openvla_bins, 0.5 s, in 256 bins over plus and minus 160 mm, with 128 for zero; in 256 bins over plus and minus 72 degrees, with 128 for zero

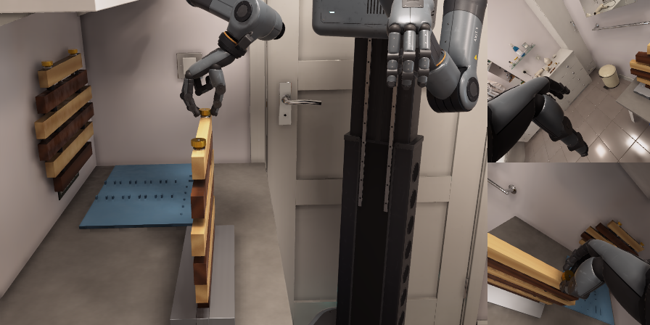R -84 -117 1168, 2 94 33, -99 -2 11, 21, tips 16 28 124, 25 64 125, 6 67 124, -14 42 57. L 266 -153 918, 2 94 33, 23 -33 92, 96, tips 17 13 122, 29 -106 123, 6 -107 125, -18 -107 121. Camera 627, -2 -94 -33

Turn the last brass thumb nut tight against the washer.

128 128 128 127 83 113 94 129 123 128 129 134 128 128 132 128 128 128 132 128 128 128 128 128 128 255 128 128 128 128 128 128 128 128 128 128 128 128
